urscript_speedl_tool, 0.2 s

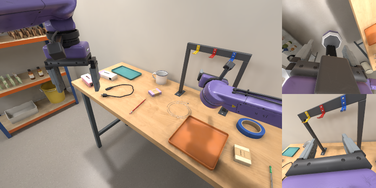R 318 295 567, 36 15 92, 91 15 -38, 79. L -182 217 349, 0 100 0, 100 0 6, 94. Camera 545, 0 57 82, 100 0 0

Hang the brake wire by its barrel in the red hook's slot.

speedl(in_tool([-0.102, -0.012, 0.044, -0.58, -0.52, 0.58]), a=5) # right
rq_move(64) # right
speedl(in_tool([0.000, 0.000, 0.000, 0.00, 0.00, 0.00]), a=5) # left
rq_move(0) # left
